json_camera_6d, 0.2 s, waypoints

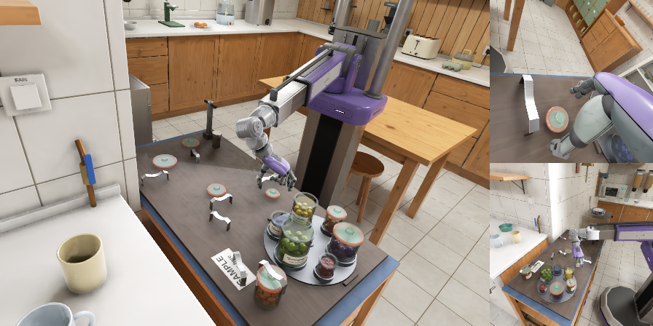R 103 72 1043, -11 83 54, 99 15 -2, 87, tips 15 -4 122, 24 97 121, 6 99 123, -9 32 78, -18 32 70. Base. Camera 674, 11 -83 -54
{"arm": {"position": [0.103, 0.072, 1.043], "rotation": [0.098, -0.531, 0.841, 0.989, 0.146, -0.024], "gripper": 0.087, "thumb": [0.015, -0.004, 0.122], "index": [0.024, 0.097, 0.121], "middle": [0.006, 0.099, 0.123], "ring": [-0.009, 0.032, 0.078], "little": [-0.018, 0.032, 0.070]}, "base": [0.000, 0.000, 0.000]}

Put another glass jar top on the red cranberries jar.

{"arm": {"position": [0.101, 0.091, 1.056], "rotation": [0.099, -0.531, 0.841, 0.989, 0.146, -0.024], "gripper": 0.069, "thumb": [0.015, 0.007, 0.122], "index": [0.024, 0.086, 0.123], "middle": [0.006, 0.088, 0.123], "ring": [-0.009, 0.031, 0.077], "little": [-0.018, 0.032, 0.070]}, "base": [0.000, 0.000, 0.000]}
